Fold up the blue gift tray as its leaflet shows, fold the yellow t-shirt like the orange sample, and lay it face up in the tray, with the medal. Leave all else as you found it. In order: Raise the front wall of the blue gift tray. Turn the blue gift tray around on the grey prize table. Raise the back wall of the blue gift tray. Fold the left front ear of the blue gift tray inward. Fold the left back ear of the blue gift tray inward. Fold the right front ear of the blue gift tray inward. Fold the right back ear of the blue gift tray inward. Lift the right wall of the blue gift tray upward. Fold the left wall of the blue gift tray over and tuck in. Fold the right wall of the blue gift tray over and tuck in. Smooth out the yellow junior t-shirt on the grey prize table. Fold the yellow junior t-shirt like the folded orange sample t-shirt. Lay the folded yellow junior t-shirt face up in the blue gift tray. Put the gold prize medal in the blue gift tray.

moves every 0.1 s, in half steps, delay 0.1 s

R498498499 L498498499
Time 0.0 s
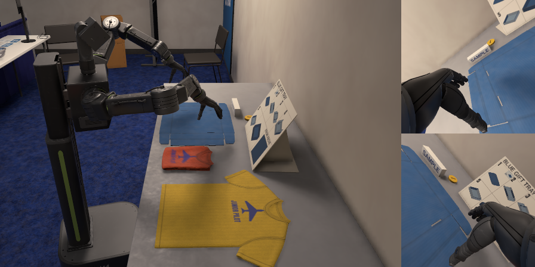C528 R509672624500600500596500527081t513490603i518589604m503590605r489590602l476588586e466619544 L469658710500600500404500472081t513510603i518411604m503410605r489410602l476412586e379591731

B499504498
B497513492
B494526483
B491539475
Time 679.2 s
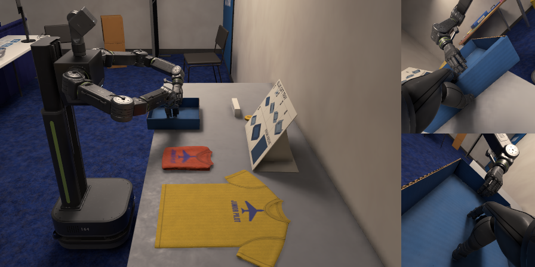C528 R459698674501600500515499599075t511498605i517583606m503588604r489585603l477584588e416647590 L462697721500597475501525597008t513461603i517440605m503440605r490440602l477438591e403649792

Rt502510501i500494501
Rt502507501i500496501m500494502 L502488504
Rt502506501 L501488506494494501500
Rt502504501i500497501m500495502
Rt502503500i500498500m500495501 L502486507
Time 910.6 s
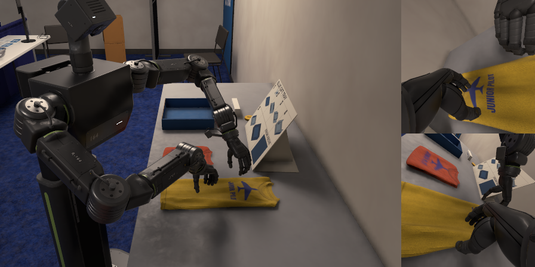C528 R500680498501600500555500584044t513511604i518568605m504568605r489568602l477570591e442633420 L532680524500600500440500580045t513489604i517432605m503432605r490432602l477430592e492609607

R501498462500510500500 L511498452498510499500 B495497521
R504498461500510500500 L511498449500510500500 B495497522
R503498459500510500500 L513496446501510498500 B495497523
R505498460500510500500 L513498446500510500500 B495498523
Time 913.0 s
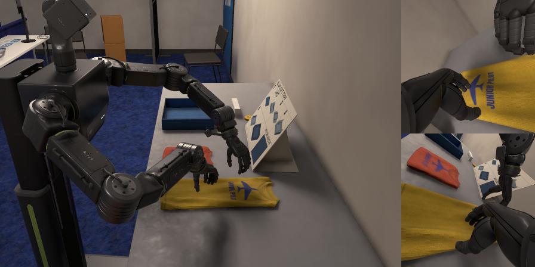C528 R500680499500600500554500584044t513511604i518568605m504568605r489568602l477570591e449629415 L532680526499600500439500579045t513489604i517432605m503432605r490432602l477430592e471615598

R503500468500508500500 L512498458500508497500 B496498517
R503500471500508500500 L509498461501508498500 B496498516
R503498474500508500500 L510500466500508500500 B496498516
R503498474500508500500 L507498467500508500500 B497498515
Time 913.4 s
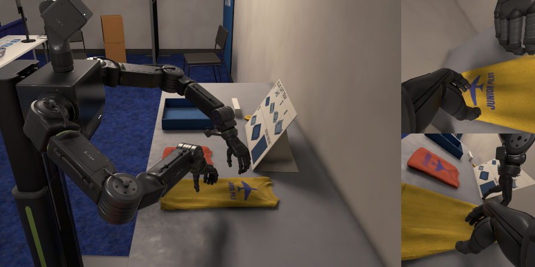C528 R500680499500600501554500584044t513511604i518568605m504568605r489568602l477570591e450629415 L532680525500600500439500579045t513489604i517432605m503432605r490432602l477430592e466616594

R502498476498506499500 L507498470500506500500 B497499513
R502500478498506499500 L507498472500504500500 B497499511
R501498483 L505498475500504500500 B498499510
R500498484500504500500 L502498478498504499500 B498499509
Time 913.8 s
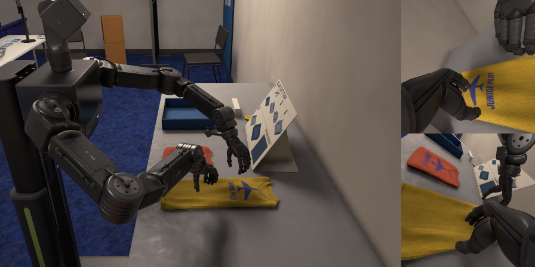C528 R500680499501600500554500584044t513511604i518568605m504568605r489568602l477570591e451628414 L532680525499600500439500579045t513489604i517432605m503432605r490432602l477430592e465617592

R502498486500504500500 L505498481500504497500 B498499508
R499500489500504500500 L503498484 B498499507
R499498492 L502498488500504500500 B499499505
R498500493500502500500 L501498493500502500500 B499500504
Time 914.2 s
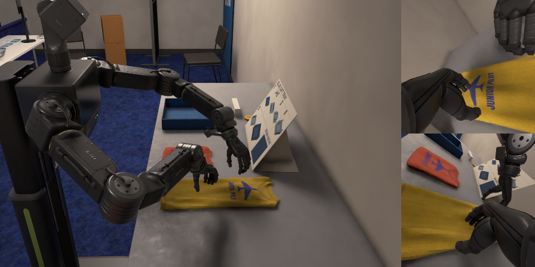C528 R500680499501600500554500584044t513511604i518568605m504568605r489568602l477570591e451628414 L532680525500600500439500579045t513489604i517432605m503432605r490432602l477430592e463618590

L499498494
R498500499
hold
R498498499
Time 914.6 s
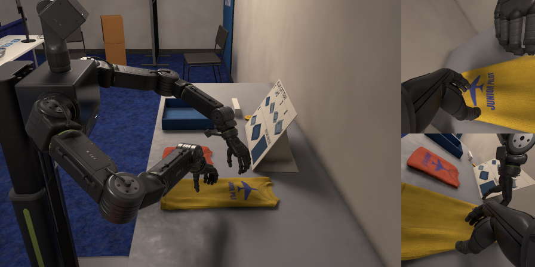C528 R500680499500600500554500584044t513511604i518568605m504568605r489568602l477570591e451628414 L532680525500600500439500579045t513489604i517432605m503432605r490432602l477430592e463618590

hold
hold
R499500502500502500500 L496500502500498500500
R509506502500512500500 L483506504500488500500
R520512501500524500500 L471512510500478500500
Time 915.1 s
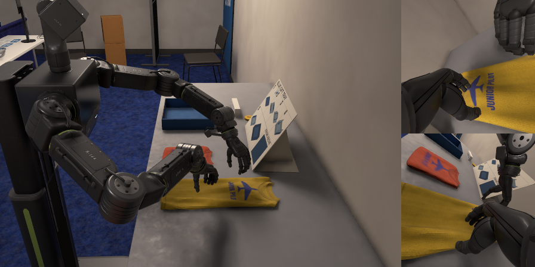C528 R500680499500600500554500584044t513511604i518568605m504568605r489568602l477570591e451628414 L532680525500600500439500579045t513489604i517432605m503432605r490432602l477430592e463618590

R527516502500532500500 L460516514500470500500
R529518503500534500500 L457518514500468500500
R530518504500536500500 L454518514500468500500
R532518503500536500500 L456520513500468500500
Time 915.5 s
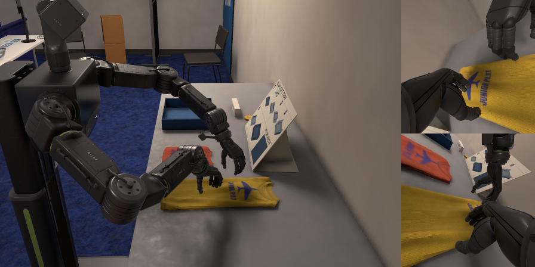C528 R505683499500600500569500572044t513511604i518568605m504568605r489568602l477570591e452631418 L526683527500600500426500567045t513489604i517432605m503432605r490432602l477430592e460617597

R532518503500536497500 L456520513500466500500
R530518501500536497500 L456520513500466500500
R530518501498536499500 L457518511500466500500
R529516503498534499500 L460516511500468500500e488520511
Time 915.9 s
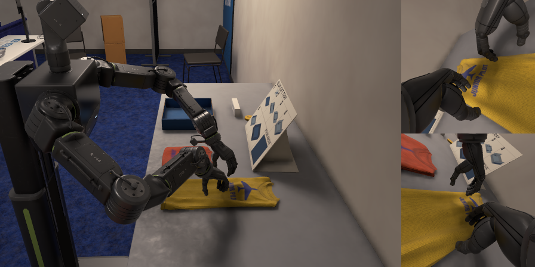C528 R510686499500600500581500558044t513511604i518568605m504568605r489568602l477570591e453634421 L519686529500600500415500553045t513489604i517432605m503432605r490432602l477430592e458619600

R520512501500524500500 L471512507500478500500
hold
hold
hold
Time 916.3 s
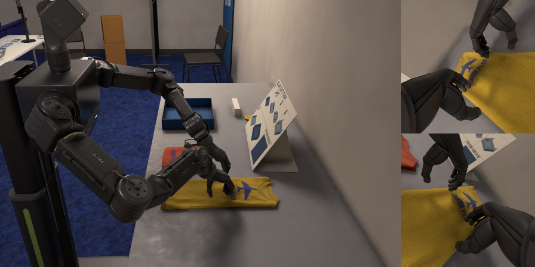C528 R515689500499600500590501544044t513511604i518568605m504568605r489568602l477570591e454637425 L514689530500600500408500540045t513489604i517432605m503432605r490432602l477430592e456622603

L497498500
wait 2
L499498502
R496498502 L497498503
hold
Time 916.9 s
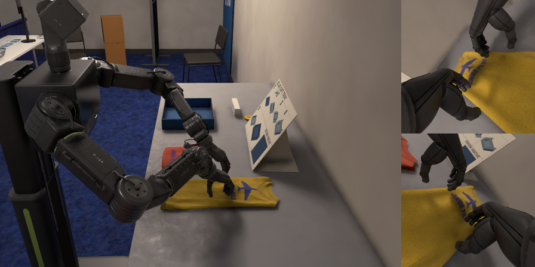C528 R515689500500600500590500544044t513511604i518568605m504568605r489568602l477570591e454637425 L514689531500600500408500540045t513489604i517432605m503432605r490432602l477430592e456622603

hold
hold
R498510499 L498510496
R500520497 L498520493
R498528496498500499500 L498530490
